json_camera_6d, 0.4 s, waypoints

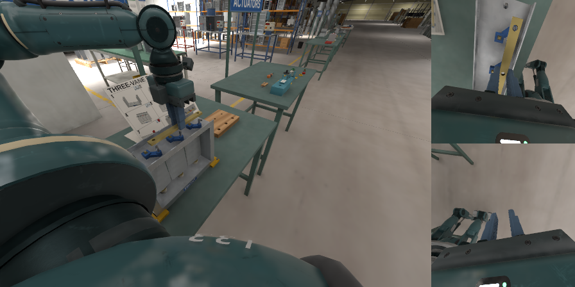R 515 181 50, 9 52 85, 96 18 -21, 24. L -104 -57 403, 0 74 67, 80 40 -44, 16. Base. Head 36 42. Camera 489, 0 -74 -67
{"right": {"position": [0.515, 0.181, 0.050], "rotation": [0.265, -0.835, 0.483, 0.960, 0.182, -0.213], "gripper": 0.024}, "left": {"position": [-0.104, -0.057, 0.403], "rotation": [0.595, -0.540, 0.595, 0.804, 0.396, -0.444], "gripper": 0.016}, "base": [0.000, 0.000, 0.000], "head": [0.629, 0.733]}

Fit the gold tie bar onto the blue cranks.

{"right": {"position": [0.515, 0.181, 0.050], "rotation": [0.265, -0.835, 0.482, 0.960, 0.182, -0.212], "gripper": 0.024}, "left": {"position": [-0.103, -0.051, 0.408], "rotation": [0.595, -0.542, 0.593, 0.804, 0.404, -0.436], "gripper": 0.000}, "base": [0.000, 0.000, 0.000], "head": [0.627, 0.733]}
